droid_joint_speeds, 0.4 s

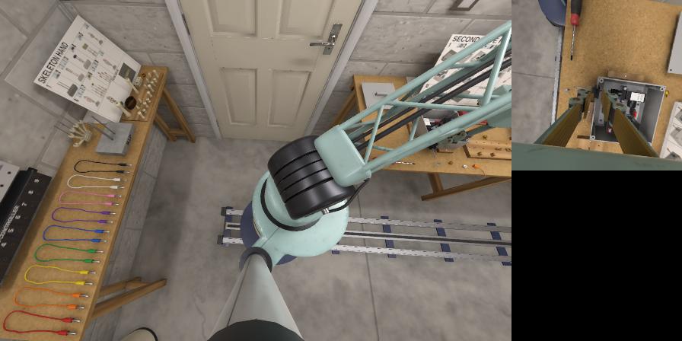R joints 113 51 97 4 36 22, -272 -733 917, 6 5 -100, 66 -75 0, 26. Torso joints 224. Base. Head -45 69. Camera 20 170 1628, 26 -26 -93, -71 -71 0

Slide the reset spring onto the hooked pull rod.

[0.16, -0.12, 0.18, -0.08, -0.18, 0.30, 0.82, 0.000, 0.000, 0.000, 0.000, 0.00, 0.00]
